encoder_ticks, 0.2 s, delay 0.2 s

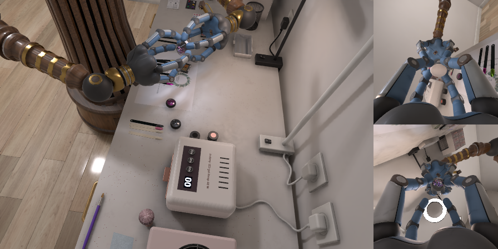R joints 54 35 -87 80 129 -62 -119, 641 26 918, 0 100 -1, -36 0 93, 66, tips 0 -43 179, 43 0 179, 0 43 179, -43 0 179. L joints 60 26 -72 80 115 -80 -24, 631 69 922, 1 -100 0, -92 -1 -38, 34, tips 0 29 179, 20 1 180, 1 -24 180, -37 -1 180. Torso joints 392. Camera 1131 -360 1442, -40 38 -84, 61 79 7
2657,2451,1056,2953,3516,1341,694,66,0,-43,179,43,0,179,0,43,179,-43,0,179,2734,2341,1228,2957,3356,1134,1771,34,0,29,179,20,1,180,1,-24,180,-37,-1,180,392

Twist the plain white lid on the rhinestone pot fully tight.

2657,2451,1056,2953,3516,1341,694,66,0,-43,179,42,0,179,0,43,179,-43,0,179,2742,2384,1169,2947,3408,1173,2188,19,-1,10,170,2,5,170,-1,-6,172,-10,4,168,392
